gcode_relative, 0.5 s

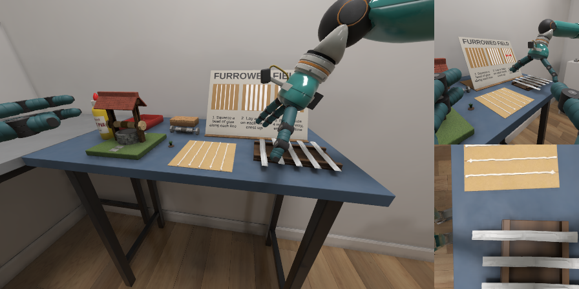R 496 -147 857, 12 41 -90, 97 -26 1, 126, tips 0 -102 126, 12 102 129, -12 103 129. L 427 207 941, 47 -87 13, -88 -47 -1, 99, tips 0 59 146, 12 -58 147, -12 -57 147. Base. Head -5 25. Camera 193 -8 989, 90 -8 -42, -9 -100 0

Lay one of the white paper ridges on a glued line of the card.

T1 G91 G1 X15.4 Y-5.8 Z0.8 A-0.4 B-1.5 C0.0 S126.1
T2 G91 G1 X0.0 Y0.0 Z0.0 A0.0 B0.0 C0.0 S99.8
